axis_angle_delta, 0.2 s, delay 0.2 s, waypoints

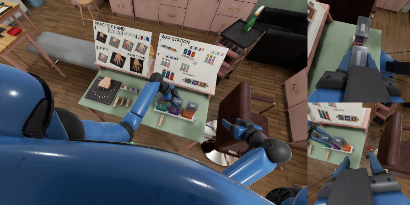R 396 -271 300, 62 25 -74, 37 -93 0, 59. L 495 -7 166, -1 -65 -76, -100 0 1, 45. Base. Camera 89 20 902, 43 14 -89, 31 -95 0

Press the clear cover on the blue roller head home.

right position: 0.1 0.0 0.0
left position: -0.1 0.0 -1.5; rotation: 0.73 -0.16 0.66 0.9; gripper: 3.5
base: 0.0 0.0 0.0
